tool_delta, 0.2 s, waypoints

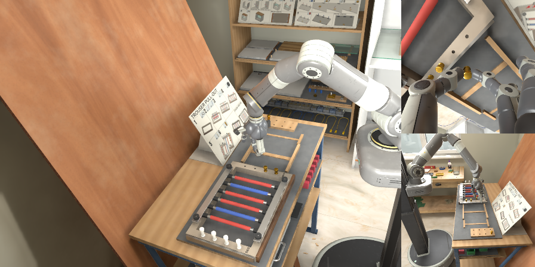R 122 1081 1357, -1 100 6, -23 -6 97, 10, tips 0 -19 175, 30 95 176, 0 15 177, -30 94 176. Base. Camera 2060, -7 58 81, 99 12 0

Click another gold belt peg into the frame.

R520472505501500500490t500525488i500500500m500465480r500500500 B500500500
